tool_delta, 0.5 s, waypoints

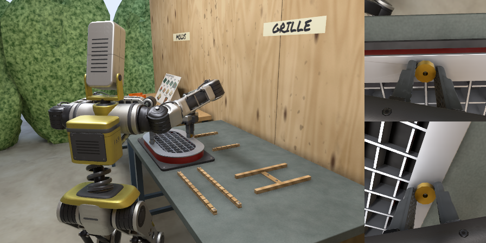R 27 501 1521, 0 100 0, 57 0 82, 27. L -180 501 1437, 0 100 0, -13 0 99, 27. Base. Camera 569, -1 27 96, 100 4 0

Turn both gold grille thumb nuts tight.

R500500499500500504513 L500500499500500500513 B500500500
